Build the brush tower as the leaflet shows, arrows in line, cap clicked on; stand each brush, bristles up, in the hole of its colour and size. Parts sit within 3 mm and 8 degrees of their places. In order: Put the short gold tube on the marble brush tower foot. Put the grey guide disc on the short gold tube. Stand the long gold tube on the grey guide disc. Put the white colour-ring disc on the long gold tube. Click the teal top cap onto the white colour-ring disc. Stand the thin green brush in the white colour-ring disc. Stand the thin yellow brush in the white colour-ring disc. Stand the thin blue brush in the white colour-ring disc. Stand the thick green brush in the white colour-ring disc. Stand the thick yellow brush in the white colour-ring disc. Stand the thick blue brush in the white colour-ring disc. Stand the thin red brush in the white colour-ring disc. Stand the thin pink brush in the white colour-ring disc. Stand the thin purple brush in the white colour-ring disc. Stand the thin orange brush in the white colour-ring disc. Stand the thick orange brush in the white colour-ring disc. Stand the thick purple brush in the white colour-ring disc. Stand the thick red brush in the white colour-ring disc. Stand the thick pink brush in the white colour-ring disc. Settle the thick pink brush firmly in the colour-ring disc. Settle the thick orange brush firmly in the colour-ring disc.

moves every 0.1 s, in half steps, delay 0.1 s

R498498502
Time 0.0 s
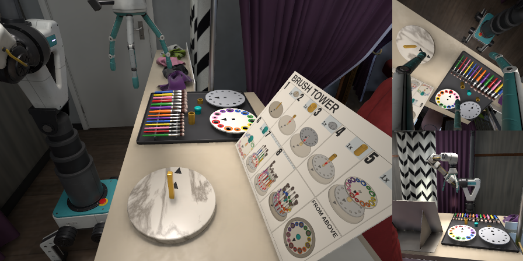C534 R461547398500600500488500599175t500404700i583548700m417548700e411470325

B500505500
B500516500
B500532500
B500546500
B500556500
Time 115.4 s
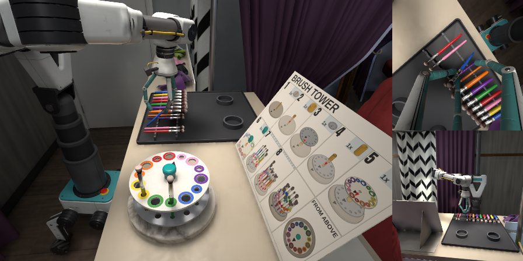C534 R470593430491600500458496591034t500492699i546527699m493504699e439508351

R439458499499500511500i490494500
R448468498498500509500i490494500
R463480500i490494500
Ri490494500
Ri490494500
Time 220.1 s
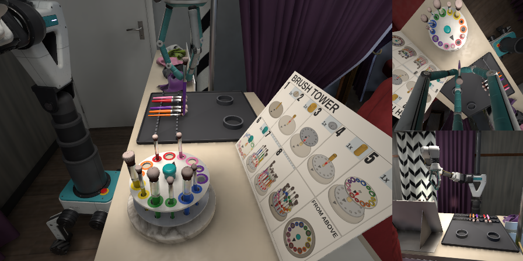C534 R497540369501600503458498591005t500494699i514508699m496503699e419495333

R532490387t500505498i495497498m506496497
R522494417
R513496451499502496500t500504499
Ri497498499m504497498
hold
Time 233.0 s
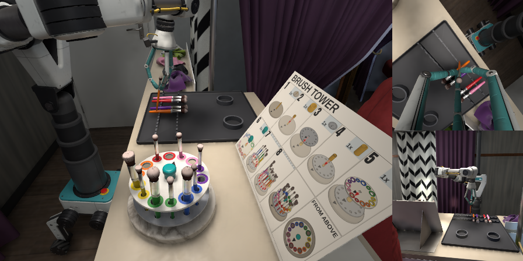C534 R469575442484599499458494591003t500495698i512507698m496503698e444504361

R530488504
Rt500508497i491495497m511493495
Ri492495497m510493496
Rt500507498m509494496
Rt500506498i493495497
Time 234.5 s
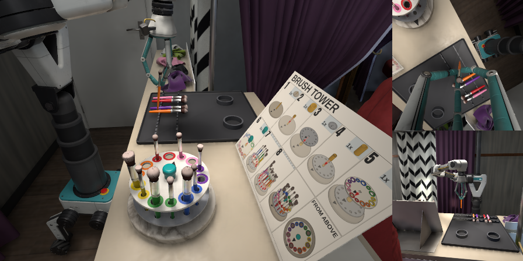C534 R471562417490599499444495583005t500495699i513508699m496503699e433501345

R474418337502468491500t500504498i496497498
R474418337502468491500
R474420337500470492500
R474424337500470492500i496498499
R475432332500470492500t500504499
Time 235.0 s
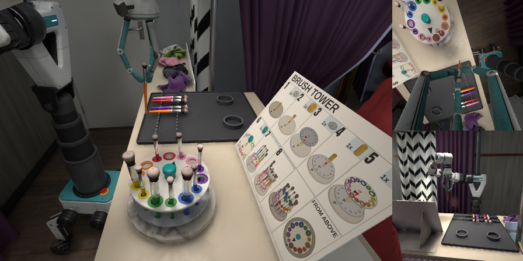C534 R467546385497600500428498570004t500494699i513507698m496503699e411499327

R477444330502470493500e397518446
R478460336502470493500e401518453
R481476347502474493500e414522462
R486486377502478493500
R490492407501484496500
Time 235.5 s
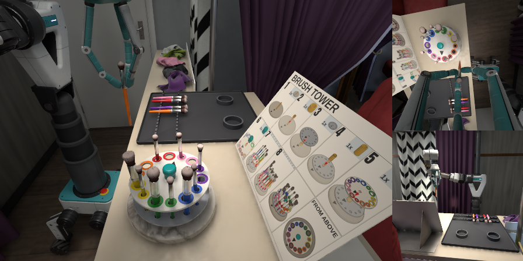C534 R464538353502600502416500555005t500494699i513508699m496503699e393502317

R493496446
hold
hold
R498496501
hold
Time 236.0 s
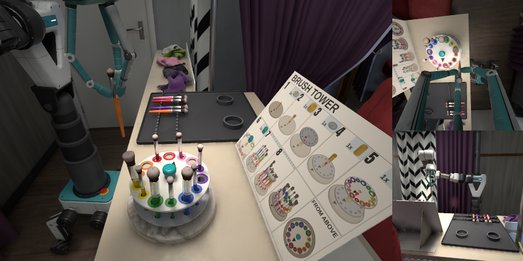C534 R464538344503600503413501550005t500494699i513508699m496503699e387505314

hold
R508520498499500498500
R517546493501500498500
R524584489
R526610488501500498500
R519620493501500498500
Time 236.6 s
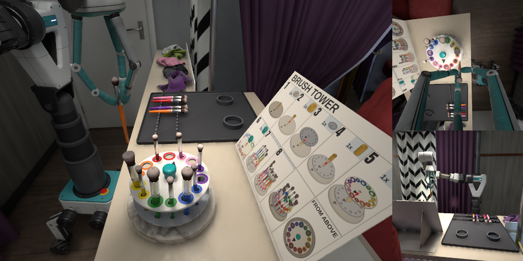C534 R466543343504600503413502550005t500494699i513508699m496503699e387507314

R510616497
R502604499
R498594501
R497584503
R497576503
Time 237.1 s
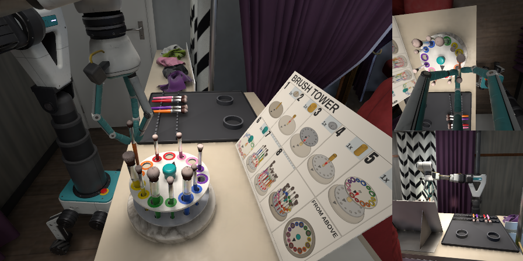C534 R469565341504600503413502550005t500494699i513508699m496503699e383513312

R497566503
R499556502
R498550501
R497542503
R497530505498500499500
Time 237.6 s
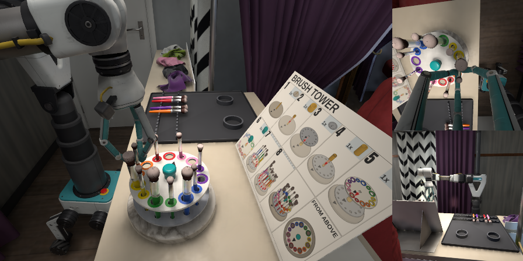C534 R469578341504600504413502550005t500494699i513508699m496503699e381516312

R498516507
hold
hold
R499500504498500501500
R499498502
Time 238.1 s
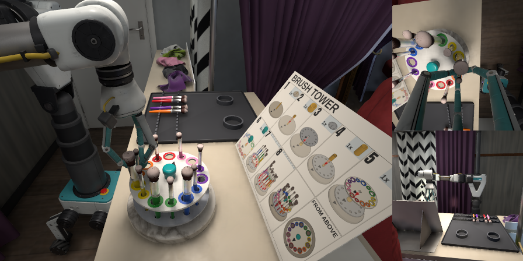C534 R468582342505600503413503550005t500494699i513508699m496503699e381517311

hold
hold
R499500502t500502499i498499499m503498498
Rt500501500i499500500m501499500
Rt500499500i501500500m499500500
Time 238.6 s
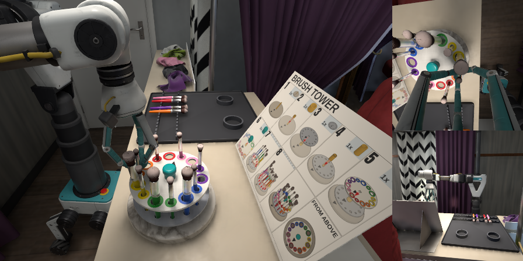C534 R469582342505600502413503550004t500494699i513508699m496502698e381517312

R497498503t500498500i501500500m499501500
R497494503t500498500i502501500m498501500e498494499
R497490503t500498500i502501500m498502500
R499470502t500492500i505503500m492504500
R499446502t500487500i510506500m488507500
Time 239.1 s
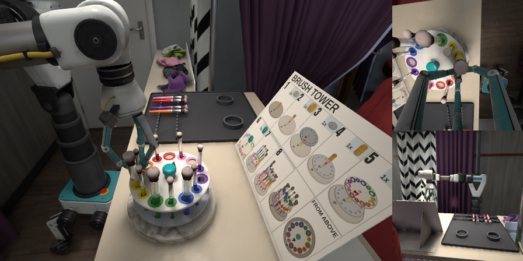C534 R468582342505600502413503550011t500491699i516509699m493505699e381517312

R499406502t500483501i514508501m485509501
R498378509t500483501i515509501m484509501
R501378541500506500500t500483500i515509500m484509500
R503402582499514502500t500487500i511507500m488507500e549466517
R507440627499524502500i505503500m493504500e562466522
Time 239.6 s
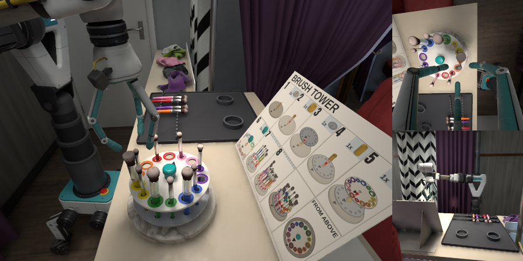C534 R469564344505600502414503551064t500464700i537522699m469518700e383513312

R509472656499530502500t500497500i501500500
R509500672499530502500i498498500
R507520679499530502500i497498500
R507538679501528502500i496498500
R509550676501528504500e601488556
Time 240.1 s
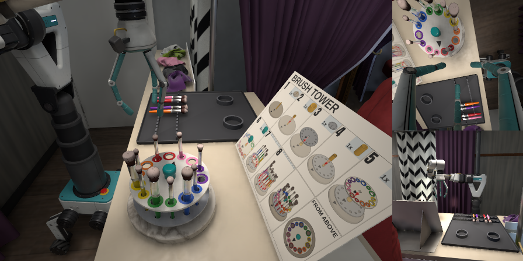C534 R471561373504600500425503566071t500459700i538522700m465521700e399507318

R508556673502526501500
R508558673502526501500
R508558673502524501500
R508560673501524502500
R508560673501524502500
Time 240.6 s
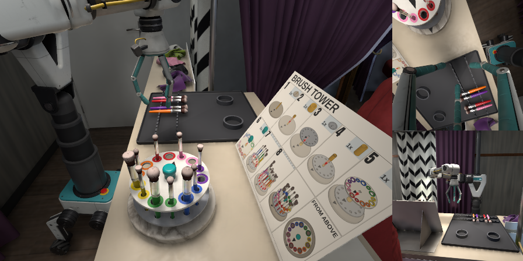C534 R473572406502600500438501578070t500459700i536521700m465521700e420505332

R508560673501524502500e603514612
R508560673502526501500e594512619
R508562666502524499500e588520625
R505570642502522499500e570530609
R502580610502518499500e551540583
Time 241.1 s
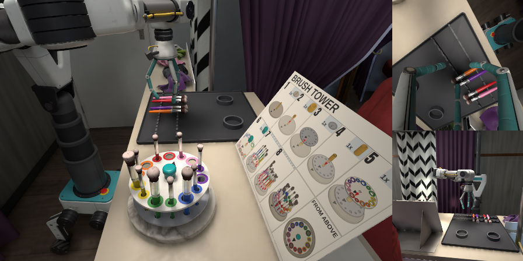C534 R475584439500600499451501587070t500459700i536521700m465521700e441507355

R503574568502512499500
R500564535502508499500
R498542515
hold
hold
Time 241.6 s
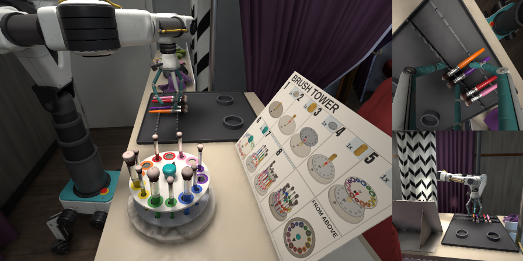C534 R475597450500600500458500591070t500459700i536521700m465521700e448513366

hold
hold
hold
Rt500514500i520512500m513492500
hold
Rt500514500i520512499m513492500
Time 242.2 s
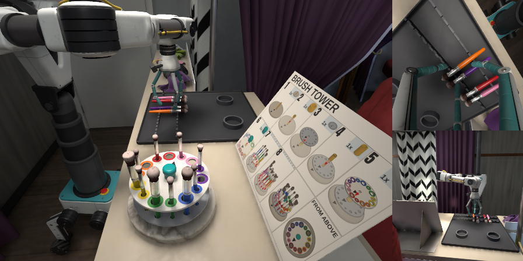C534 R475598450500600500458500591067t500467700i547528700m472516700e448514366

Rt500510500i514508500m510494500
Ri511506500
Ri509505500
hold
hold
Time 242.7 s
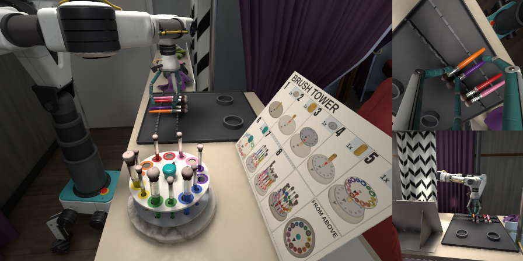C534 R475598450500600500458500591065t500480700i569540700m484509700e448514366

hold
R497514503
R497528505
R497540503
R499540502
R499536502
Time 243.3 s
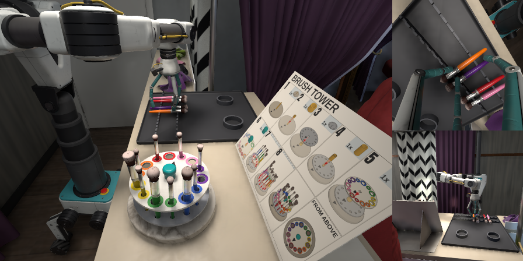C534 R475602450500600500458500591066t500480700i570540700m484509700e448516367

R497530503
R497520503
Rm500501500
R499504502m498503500
Rm497506501
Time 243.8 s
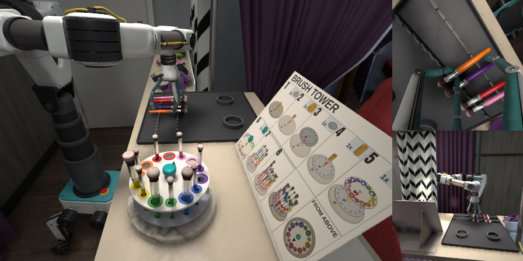C534 R475607450500600500458500591064t500480700i570540700m486507699e448519367

Rm495508501
Rm493509502
Rt500507500m499504502
Rm506499503
Rm509498502
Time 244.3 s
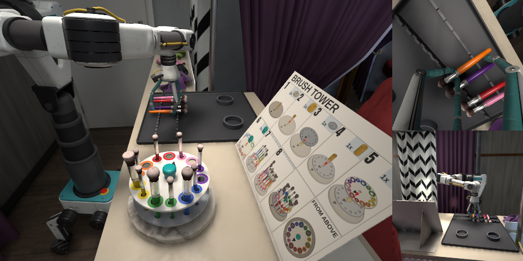C534 R475607450500600500458500591062t500484700i570540700m487508699e448519367

Rt500506499m509497502
Rt500508498m510495499
Rt500504498m505495497
Rt500500499m497497497
Rt500496500m489500498
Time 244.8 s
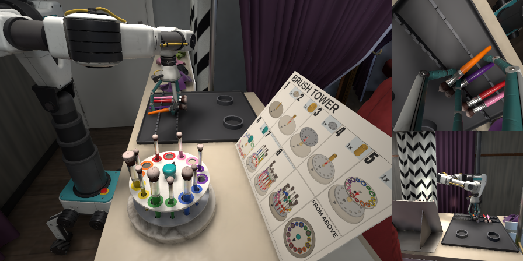C534 R475607450500600500458500591049t500491698i570540700m498503699e448519367

Rt500495501m489502499
Rt500497501m496503501
Rt500500501m501503502
Rm504503503
Rm505503502
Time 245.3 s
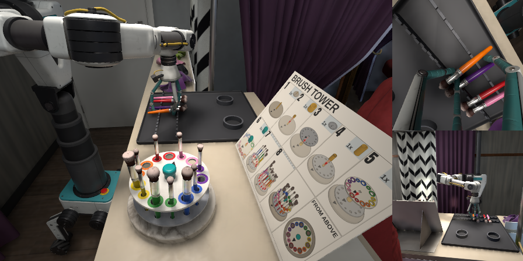C534 R475607450500600500458500591058t500486700i570540700m489505700e448519367

Rm506503501
Rm504502499
Rm500500498
Rm494499498
Rm489497498
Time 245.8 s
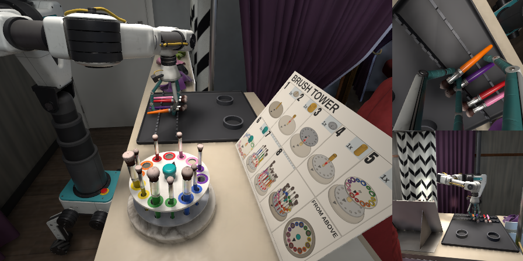C534 R475607450500600500458500591056t500487700i570540700m494507699e448519367

Rm492497499
R499496502t500498500i498499500m498502501
R499492502499500502500i493496500
R501484502499500504500i490494500
R499476502498500509500i490494500
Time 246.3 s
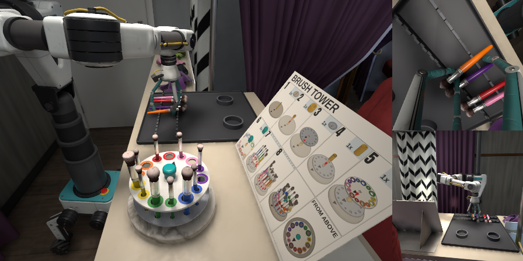C534 R475607450500600500458500591057t500485700i565538700m487506699e448519367

R496466501499500511500i490494500
R487454499499500511500i490494500
R481446499499500511500i490494500
R470442498499500511500i490494500
R466444499499500511500i490494500
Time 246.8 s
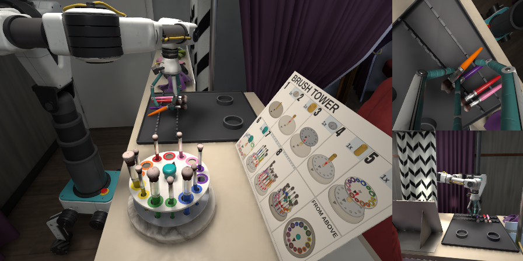C534 R473600450493600499458498591044t500485700i548528700m487507700e448517368

R463450500499500511500i490494500
R460454499499500511500i490494500
R460462499499500511500i490494500
R460466499499500511500i489494500
R461472501i489494500
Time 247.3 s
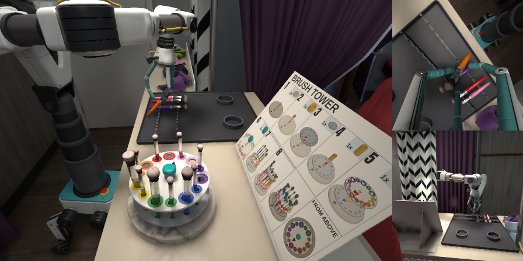C534 R466591449486599499458495591032t500485700i532518700m487507700e448513366

R465476502500500506500i489494500
R467482501500500506500i489494500
R471486500t500501500i494496500
R477490500499500504500t500502499i501500499m502499499
R482492501i502501499
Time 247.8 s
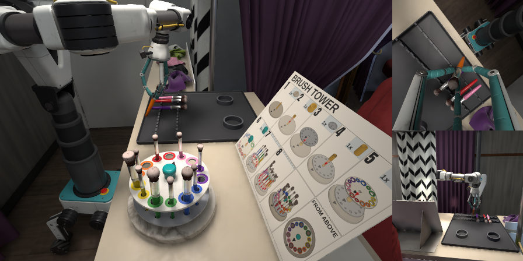C534 R459587449482598499458493591020t500485700i517510700m487507700e447512365

hold
R492496502501500502500
hold
hold
Rt500499501i499500501m498501501
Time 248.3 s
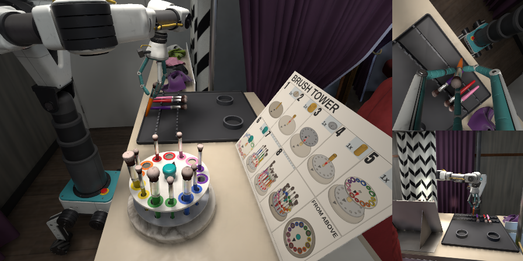C534 R458586449481598499458493591020t500486699i519511699m489507699e447512365

Ri497498501
hold
Ri495497500
Rt500501499i498499499m502499499
hold
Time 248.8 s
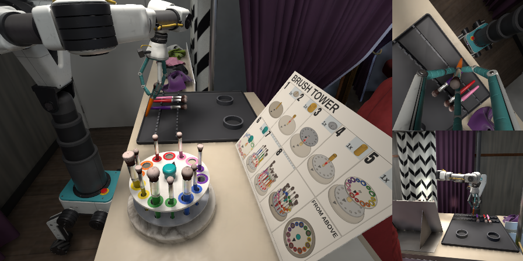C534 R458586449481598499458493591018t500485700i515508700m487508700e447512365

hold
Rt500502500m502499500
R499496502t500506499i495497499m506496499
R503482503t500508498i492496498m509494497
R511464503t500508497i491495497m510494496
R526446505t500509497i489494496m512493495
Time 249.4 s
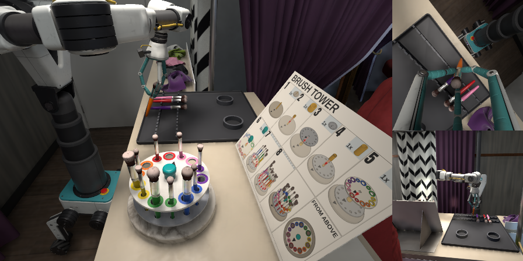C534 R458586449481598499458493591014t500488699i514508699m489507699e447512365

R543436504t500510496i487492495m514492494
R560440506t500510497
R568450506
R562466505m513491495
R549478505
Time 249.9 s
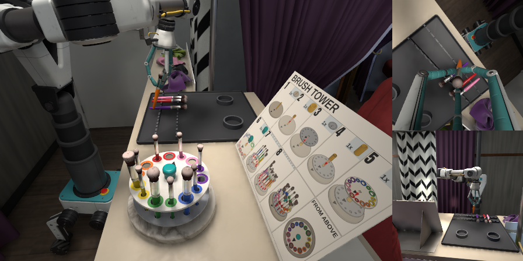C534 R466576450481598499458492591013t500489699i514508699m490507699e448507368

R530486504
R515492502
hold
hold
R499498502
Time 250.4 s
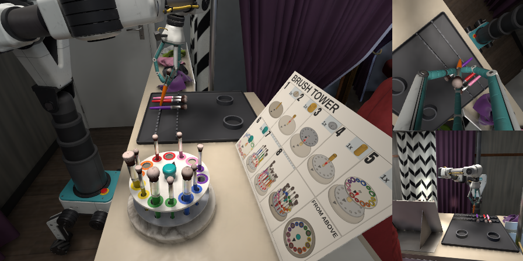C534 R473573450480598499458492591013t500489699i514508699m490506699e449506370

hold
R498496499499500498500
R496488480499496496500
R495476454501492496500t500509497i486493495m512492495e476484453
R492460415504486493500
R491446380506482490500
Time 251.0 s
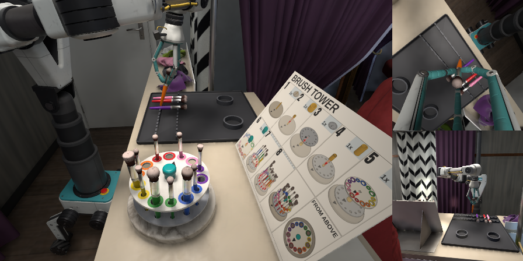C534 R473571446482598499456493590013t500489699i514508699m490506699e447505368

R487436354505478488500
R486430342506476486500
R486426335506476484500
R486426334506474484500
R485424332504474484500e383494388
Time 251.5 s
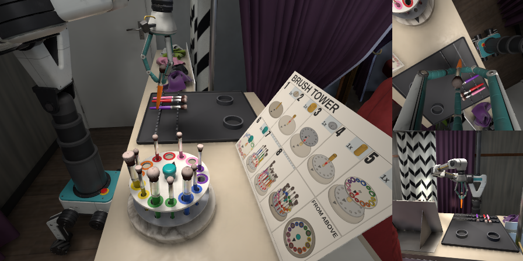C534 R472560418492600502443494582013t500489699i514508699m490506699e433502345

R485426332504474486500m513493495e382496400
R486424334504474486500
R485426332504474486500
R487430331504474484500
R487436329506474484500
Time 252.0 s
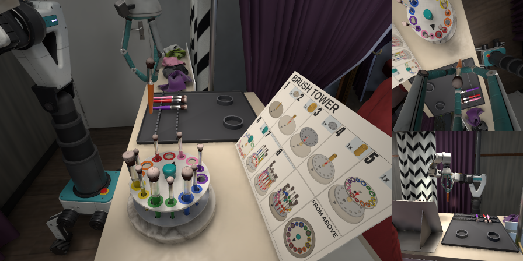C534 R471546385501600505429497571013t500489699i514508699m490506699e410501326

R486448335506476486500
R488462348505478488500
R490476376504482491500
R493486410502486493500
R495494447
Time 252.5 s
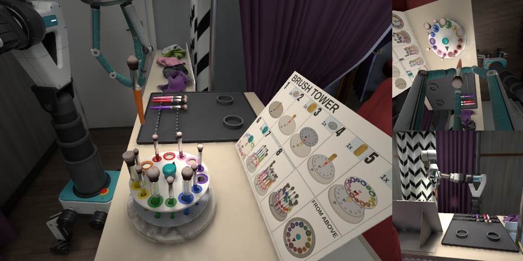C534 R470538355508599511419500559013t500489699i514508699m490506699e392506316

R497496474
hold
hold
hold
hold
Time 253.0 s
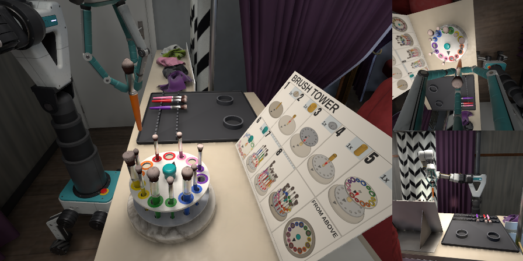C534 R469537350509599511418501557013t500489699i514508699m490506699e389507315

R500520500
R501548496
R502586491
R503612489e458534485
R502620491
R499616496
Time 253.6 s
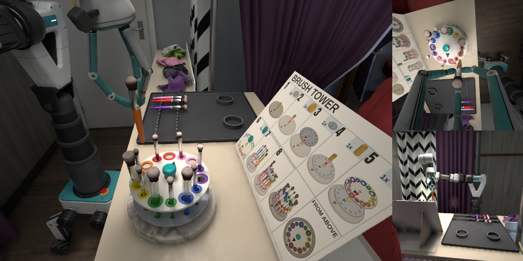C534 R470548349509599511418501557013t500489699i514508699m490506699e386510313

R498602501t500510497i485492494m514492494
R497592503t500509497i486493494m513493494
R497582503
R497574503
R499566502
